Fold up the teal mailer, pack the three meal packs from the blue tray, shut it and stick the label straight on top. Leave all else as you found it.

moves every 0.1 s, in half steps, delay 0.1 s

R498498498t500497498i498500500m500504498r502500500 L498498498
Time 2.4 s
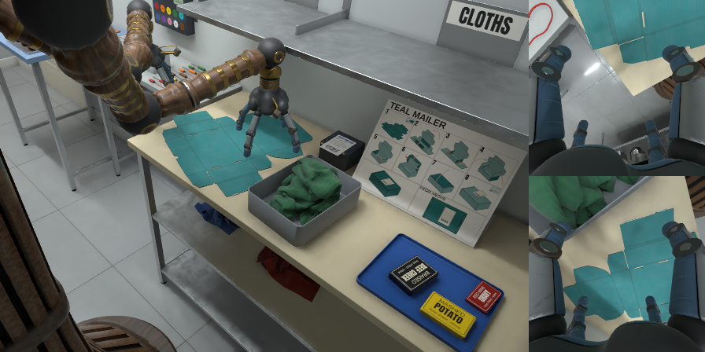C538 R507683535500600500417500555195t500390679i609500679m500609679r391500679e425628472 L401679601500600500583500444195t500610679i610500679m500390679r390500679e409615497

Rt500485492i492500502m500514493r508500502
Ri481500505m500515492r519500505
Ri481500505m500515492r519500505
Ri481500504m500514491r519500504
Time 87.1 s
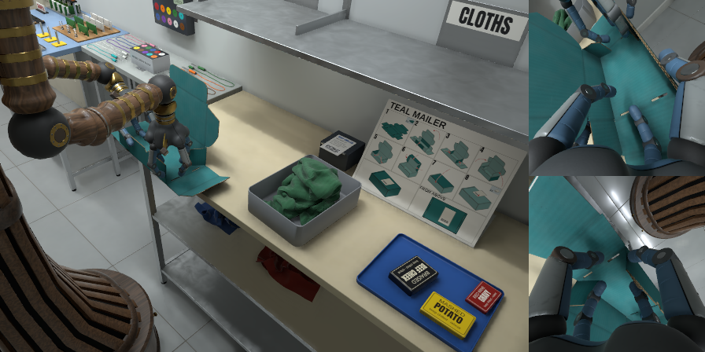C538 R431706522500600507429495571074t500456679i541497681m502549680r456500679e390614424 L406703572567552447438500422164t500605679i515500679m499421680r454501678e306615536

R512500485502536504500i495499500m499499500 Lt500510498r483496503
R514500483501536506500i494499499m499498499 Lt500501500r482496503
R514500481501534506500i493499499m499498499 Lt500494502r482496503
R516498479501534506500i493499499m499497499 Lt500491502
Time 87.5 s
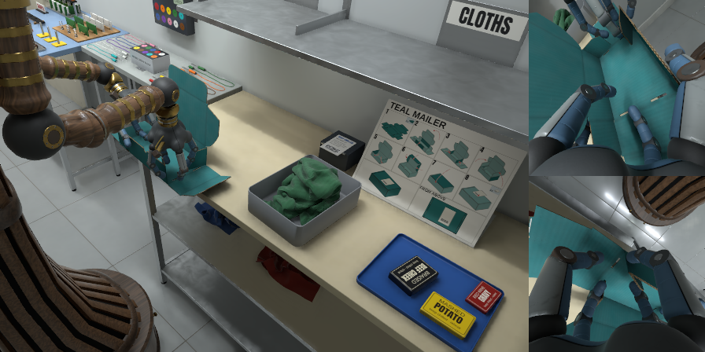C538 R434706518497600508452492587072t500456679i539497682m501547679r456500679e388614423 L406703572567552447438500421169t500610678i515500679m499421680r454500678e306615536

R516496477503534506500i494499499
R518494476503536506500m499498500 Lr486501501
R521490474503536506500 Lt500499500r485502502
R525484470505534509500 Lt500502500r483503502
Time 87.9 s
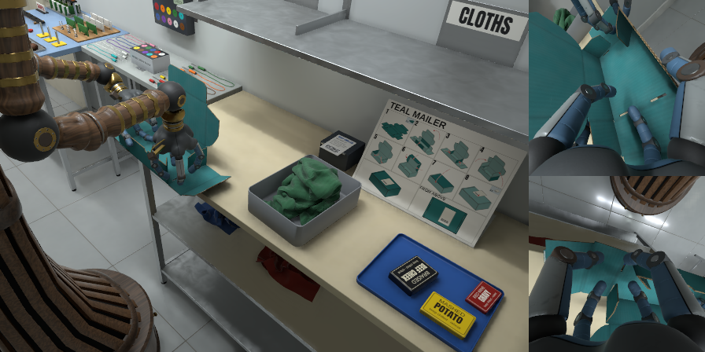C538 R438704513495599512478487597070t500456679i534496681m500545679r456500679e386613420 L406703572567552447438500421165t500606678i515500679m499421680r454499677e305615536

R530476463505530507500 Lt500503500r482503503
R530468459503526506500 Lt500504500
R530462457505522507500 Lt500502500
R533456453507520507500 Lt500499500r482500503
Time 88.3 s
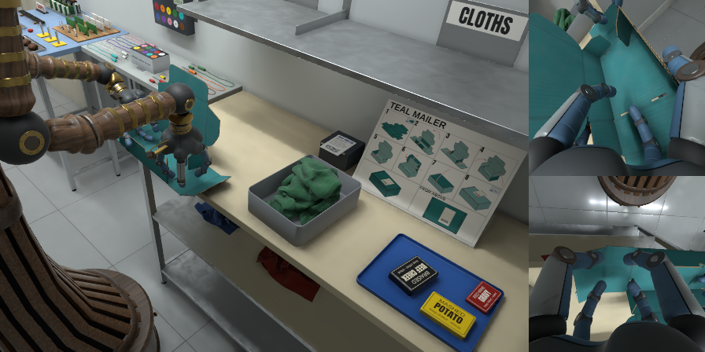C538 R445698505493598517499483599070t500456679i534496681m500545679r456500679e383612415 L406703572567552447438500422171t500612678i515500679m499421680r453501678e306615536

R527456448509520511500
R519466450512520517500
R510474455514522519500
R508478457516522520500
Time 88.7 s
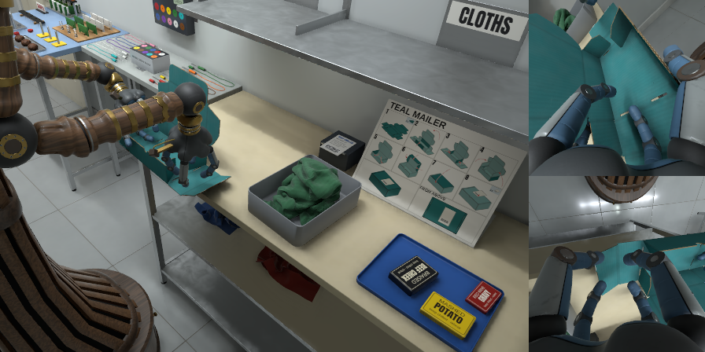C538 R449690495485595527517475595070t500456679i533496681m500545679r456500679e379610411 L406703572567552447438500422170t500610677i515500679m499421680r453501678e306615536

R506480464514518517500
R503486474509512513500
R502492484505508507500e499498494
Re503498494
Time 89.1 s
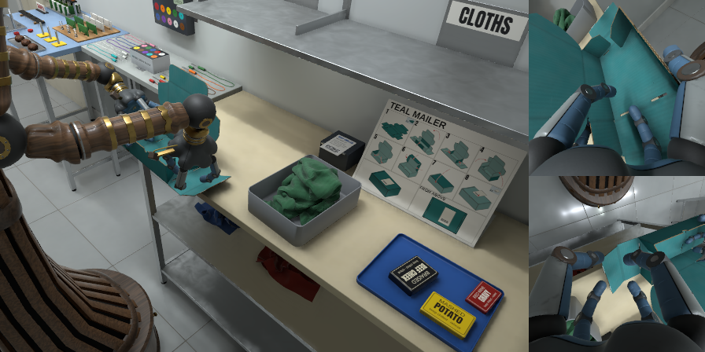C538 R450687489480591537530470591070t500456679i533496681m500545679r456500679e376610410 L406703572567552447438500422170t500610677i515500679m499421680r453501678e306615536

hold
hold
R498498500500500500500 Lt500502501m502505499r487499501
Lt500496504m503505499r486498501
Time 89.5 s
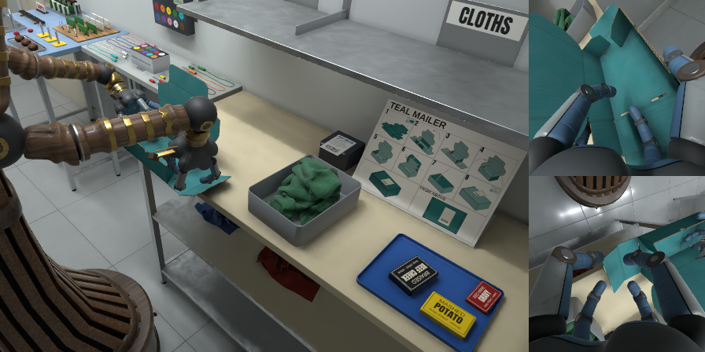C538 R450687489480591537530470591070t500456679i533496681m500545679r456500679e376609409 L406703572567552447438500422170t500611678i515500679m499421680r453501678e306615536

Lt500493505m504505498r485497501
Lt500496503m504507499r483497503
Lt500504499m504510499r482499503
Lt500512495m503513499r482502503
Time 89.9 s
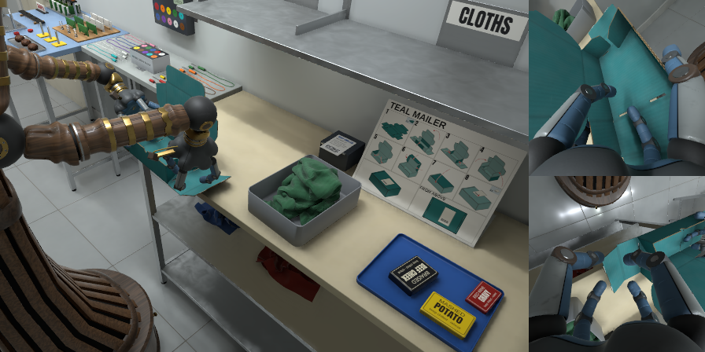C538 R450686489480591537530470591070t500456679i533496681m500545679r456500679e376609409 L406703571567552446438499422171t500613679i515500679m501422679r454498678e306615536

Lt500520489m501515499r482503503
Lt500505497m497502501r485501502
Lt500502497m496499501r484500502
Lt500499499m495496502r482498503
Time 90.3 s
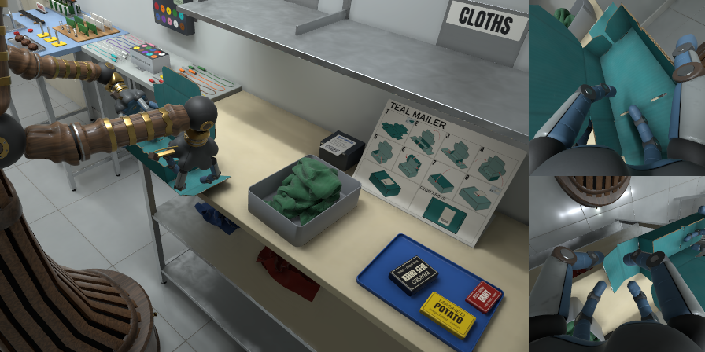C538 R450687489479591537530470591070t500456679i533496681m500545679r456500679e376609409 L406703572567552447438500422183t500626672i515500679m500423679r454501678e306615536

Lt500496500m495499501r482498503
Lt500493503m496503500r482497503
Lt500491506m499507499
hold
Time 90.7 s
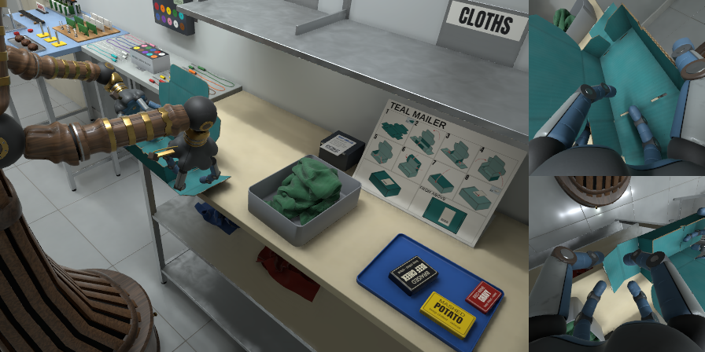C538 R450686489480591537530470591070t500456679i533496681m500545679r456500679e376609409 L406703571567552447438500422181t500621674i515500679m497420680r453500679e306615536

hold
hold
hold
hold
R500518498504502502500t500499500i512504498m500501500r498500500
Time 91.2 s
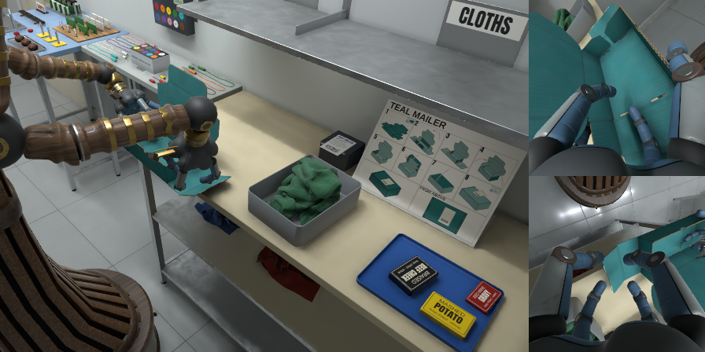C538 R450687489480591537530470591070t500456679i533496681m500545679r456500679e376609409 L406703572567552447438500422177t500618677i515500679m498421679r453500679e306615536

R503538494506506505500t500497500i514504498m500503500r496500500
R505556492510508505500r497500500
R505568494513510507500
R500570498515508508500
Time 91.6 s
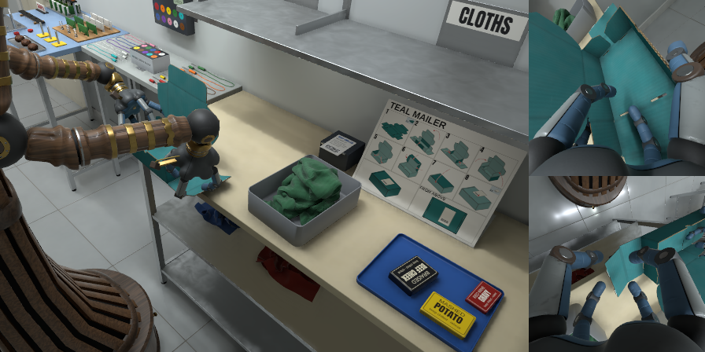C538 R451696488478588543535466587075t500453679i546500679m500547679r453500679e377611413 L406703572567552447438500422177t500618677i515500679m498421679r453500679e306615536

R494562501514504505500
R487548509512500505500
R478534518508500503500
R471518525504500500500
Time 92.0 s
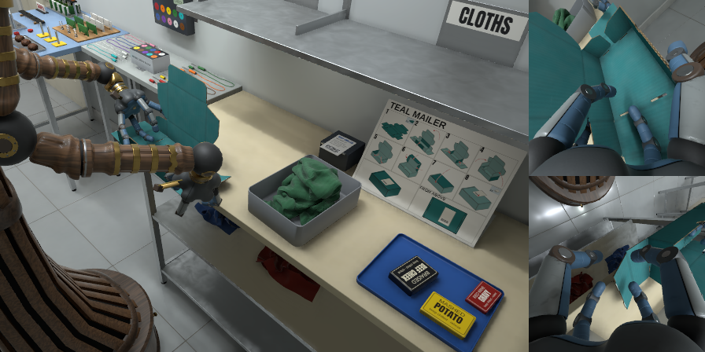C538 R450709490474581552539459583075t500453679i547500679m500548679r453500679e379612416 L406703572567552447438500422177t500618677i515500679m498421679r453500679e306615536

R469502529
R476480520496496498500
R485460511492490495500
R485444513490484495500
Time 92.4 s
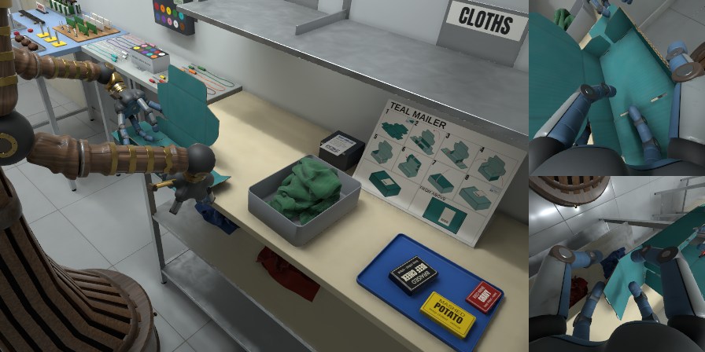C538 R444706495474583550535460585075t500453679i547500679m500548679r453500679e377611414 L406703572567552447438500422177t500618677i515500679m498421679r453500679e306615536

R482438516489482493500
R476438520487482493500
R470440523487480493500
R465446531489480493500
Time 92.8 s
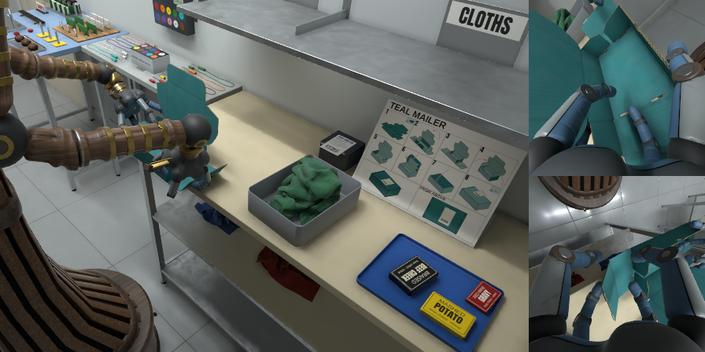C538 R440694498473588539523466591076t500453679i547500679m500548679r452499679e377610411 L406703572567552447438500422176t500618677i515500679m498422679r453500679e306615536

R460454536491482493500r501501500
R458460540491484493500
R455468544491488493500
R453476548493492493500r502502500
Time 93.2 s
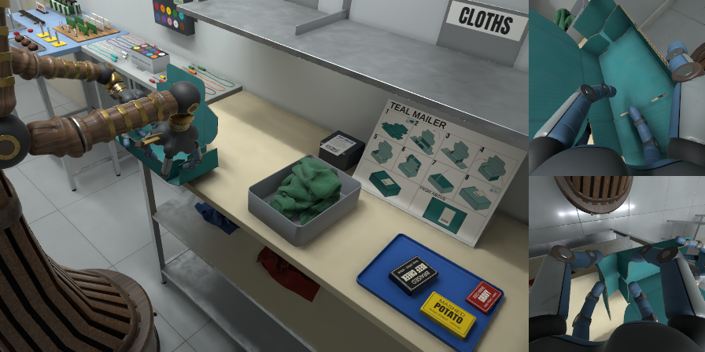C538 R432685506474592529509473596076t500453679i547500679m500548679r451499679e379610411 L406703572567552447438500421176t500618677i515500679m498422679r453500679e306615536

R451482549496494496500
R451490549r503502499
R451496549504500502500r503502499
R453510546509500509500
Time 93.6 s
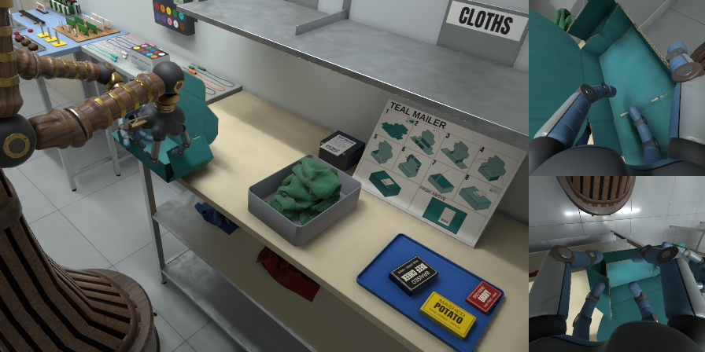C538 R422682516476594525506475597076t500453679i547500679m500548679r452500679e380611413 L406703572567552447438500421176t500618677i515500679m498422679r453500679e306615536

R458522538513500511500r502502500
R471522525513500511500
R485518515511500509500
R493510505505500507500r500499500
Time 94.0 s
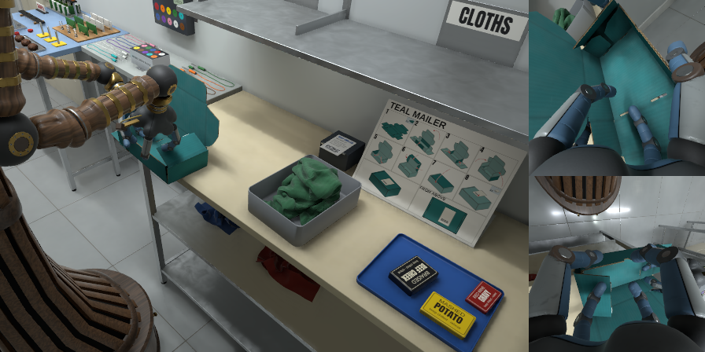C538 R414686524469589533508468595076t500453679i547500679m500548679r454502679e379611415 L406703572567552447438500421176t500618677i515500679m498422679r453500679e306615536

hold
hold
R507492489498500498500r498498500
R520482476496500496500
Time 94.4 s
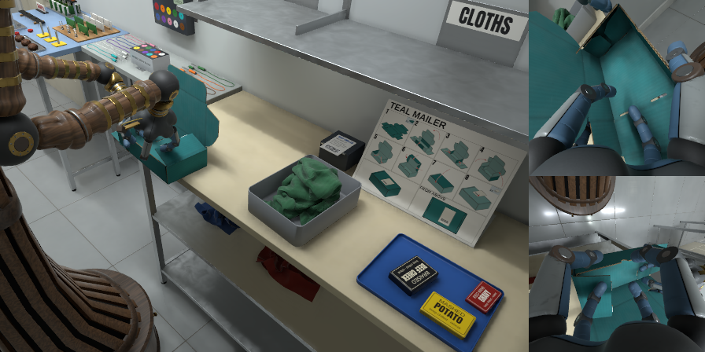C538 R414686524468588534509467594076t500453679i547500679m500548679r454502678e379611414 L406703572567552447438500422176t500617677i515500679m498422679r453500679e306615536

R536470459493500493500r498497501e505496486
R549466447489500491500r498498501
R560476438487498487500r498498501
R569488434485500485500
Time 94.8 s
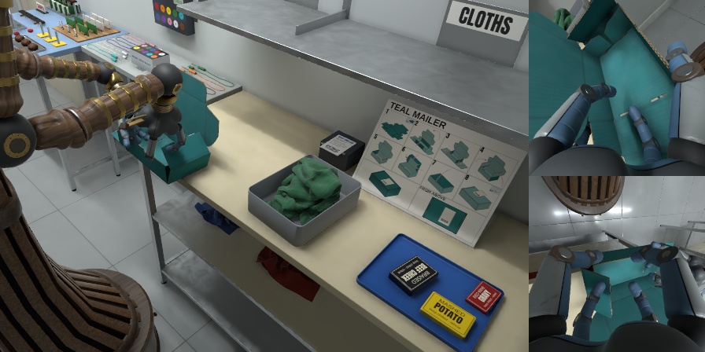C538 R425680513475593527506474596076t500453679i547500679m500548679r452499679e380610411 L406703571567552447438500422176t500617677i515500679m498422679r453500679e306615536

R578494443488500483500r499501500
R587496454494500481500r500501500
R592500465498500480500r501501500
R593504471502502480500r501501500
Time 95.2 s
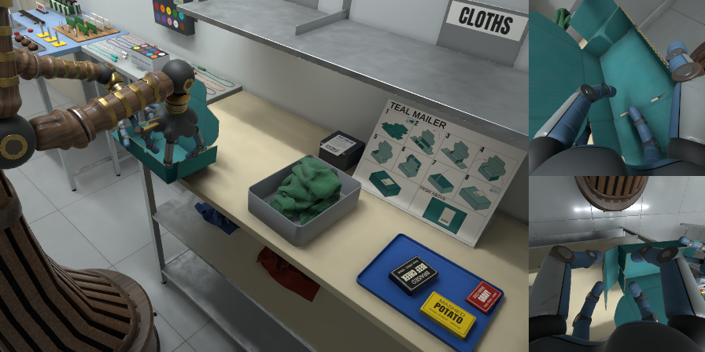C538 R441679503485596522503478597076t500453679i547500679m500548679r451499679e381610412 L406703572567552447438500422176t500617677i515500679m498422679r453500679e306615536

R591510477504502482500
R582518482505500486500
R563516488505500490500
R541510492505502494500
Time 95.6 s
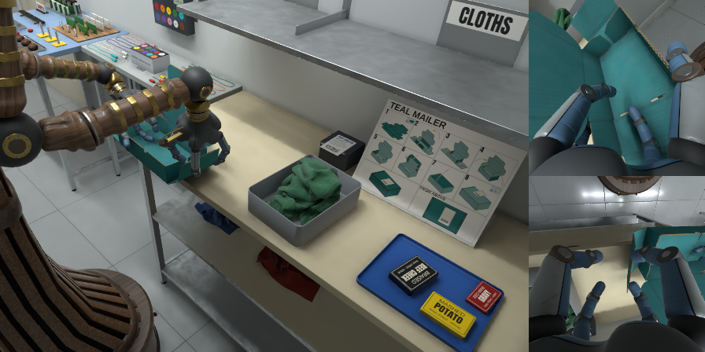C538 R461682498495597525501475597076t500453679i547500679m500548679r452500679e383612416 L406703571567552447438500421176t500617677i515500679m498422679r453500679e306615536

R519504496502502496500
hold
hold
R498500502
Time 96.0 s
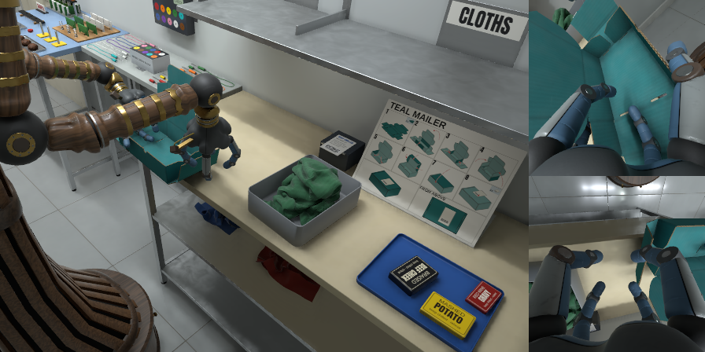C538 R465683497497596527501473596076t500453679i547500679m500548679r452500679e383612416 L406703571567552447438500422176t500617677i515500679m498422679r453500679e306615536

R500502502
R500518504502498502500
R497534508504498504500
R492546515507498507500
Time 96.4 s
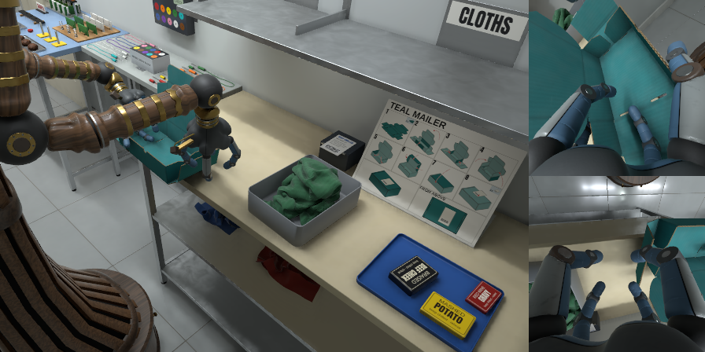C538 R465686498496596528501472596076t500453679i547500679m500548679r452500679e384612418 L406703571567552447438500422176t500617677i515500679m498422679r453500679e306615536

R486546523511498509500
R475528534515496514500
R462508542517496516500
R455494546517496514500
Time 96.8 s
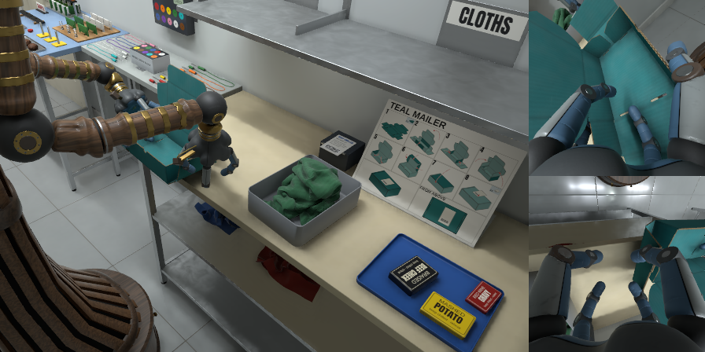C538 R460694505487592536502464593075t500453679i547500679m500548679r452500679e385613421 L406703571567552447438500421176t500617677i515500679m498422679r453500679e306615536

R455490546515496514500
R455492546513498511500
R453496548509498509500
R451504547506498505500
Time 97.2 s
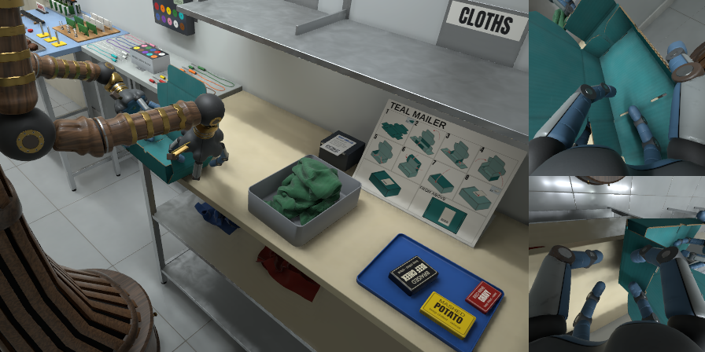C538 R449692517477586545503454589075t500453679i547500679m500548679r452500679e384613422 L406703571567552447438500422176t500617677i515500679m498422679r453500679e306615536

R453510548i502501500
R455518544500500500500
R460522540496502498500
R467528531489502489500
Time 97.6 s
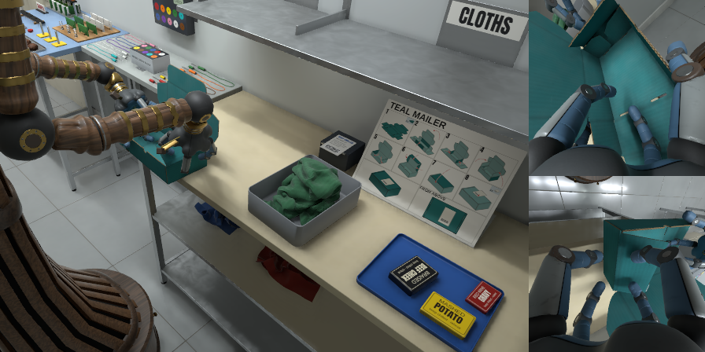C538 R441695525477586545504454589075t500453679i546500678m500548679r452500679e384613423 L406703571567552447438500422176t500617677i515500679m498422679r453500679e306615536

R476534520484504482500i503500502
R483534512478506478500i504499502
R489530507474506475500
R493526507474506473500
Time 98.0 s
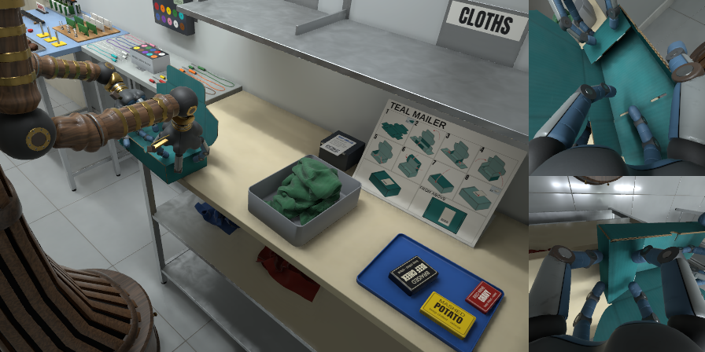C538 R437703529492595531501469595075t500453679i549501679m500548679r452500679e384614424 L406703571567552447438500422175t500617677i515500679m498423679r453499679e306615536

R495522508476506476500
R497516506482504480500
R498510504487504487500i499498500
R498506502i498498500
